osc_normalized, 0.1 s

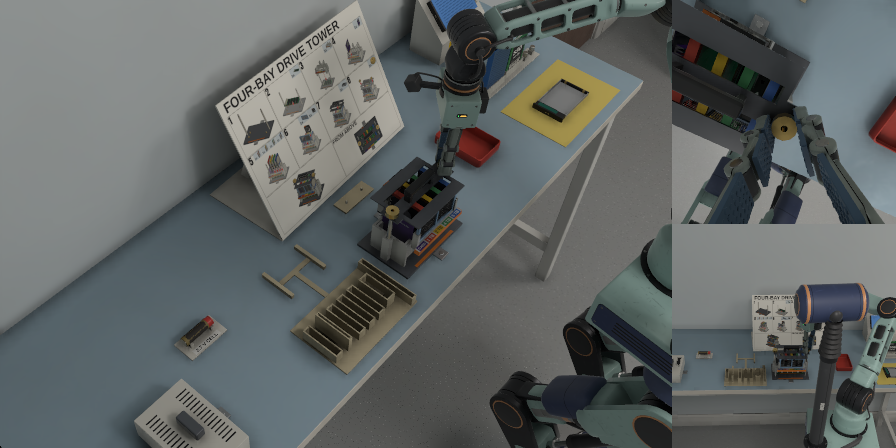R 464 161 151, 0 1 -100, 76 -65 -1, 23. Base. Camera -147 1064 1212, 45 -46 -76, -68 -73 4

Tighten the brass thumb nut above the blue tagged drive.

[0.002, 0.004, -0.001, -0.003, 0.004, -0.336, 0.80, 0.000, 0.000, 0.000]
